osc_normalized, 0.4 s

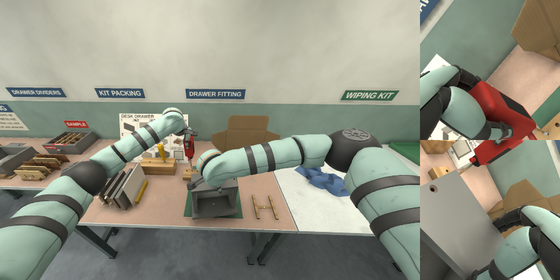R 466 -12 193, 2 -21 -98, 99 13 -1, 74, tips 9 -4 105, 18 83 106, 4 84 105. L 658 122 219, 0 -3 -100, -99 11 0, 35, tips 12 -11 104, 17 -59 105, 3 -59 105. Base. Camera 124 4 630, 81 3 -59, 3 -100 0

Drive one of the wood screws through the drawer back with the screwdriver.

[-0.002, -0.001, 0.001, 0.000, 0.000, 0.000, -0.46, 0.000, 0.000, 0.000, 0.000, 0.000, 0.000, 0.000, 0.000, 0.000, 0.000, -0.002, -0.029, 0.000, 0.000, 0.000, 0.50, 0.000, 0.000, 0.000, 0.000, 0.000, 0.000, 0.000, 0.000, 0.000, 0.000, 0.000, 0.000]
